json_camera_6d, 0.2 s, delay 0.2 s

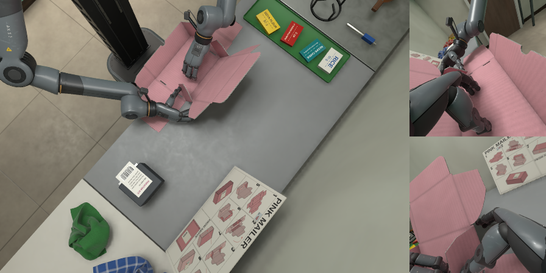R -63 -141 992, 67 -56 49, 67 74 -6, 96, tips 17 -12 122, 28 97 126, 6 102 125, -18 102 121. L -48 -294 1041, 1 14 99, 47 -88 12, 69, tips 17 -3 124, 27 -88 125, 6 -88 124, -16 -90 121. Base. Camera 1011, 1 -13 -99
{"right": {"position": [-0.063, -0.141, 0.992], "rotation": [0.328, -0.368, -0.870, 0.669, 0.741, -0.061], "gripper": 0.096, "thumb": [0.017, -0.012, 0.122], "index": [0.028, 0.097, 0.126], "middle": [0.006, 0.102, 0.125], "ring": [-0.018, 0.102, 0.121]}, "left": {"position": [-0.048, -0.294, 1.041], "rotation": [-0.885, -0.461, 0.072, 0.466, -0.876, 0.125], "gripper": 0.069, "thumb": [0.017, -0.003, 0.124], "index": [0.027, -0.088, 0.125], "middle": [0.006, -0.088, 0.124], "ring": [-0.016, -0.090, 0.121]}, "base": [0.000, 0.000, 0.000]}

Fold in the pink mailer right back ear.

{"right": {"position": [-0.048, -0.148, 0.995], "rotation": [0.355, -0.345, -0.869, 0.658, 0.753, -0.030], "gripper": 0.075, "thumb": [0.017, 0.006, 0.125], "index": [0.029, 0.097, 0.126], "middle": [0.006, 0.100, 0.125], "ring": [-0.018, 0.098, 0.121]}, "left": {"position": [-0.047, -0.295, 1.051], "rotation": [-0.885, -0.461, 0.068, 0.466, -0.877, 0.120], "gripper": 0.054, "thumb": [0.017, -0.006, 0.124], "index": [0.027, -0.087, 0.125], "middle": [0.006, -0.089, 0.125], "ring": [-0.016, -0.090, 0.121]}, "base": [0.000, 0.000, 0.000]}
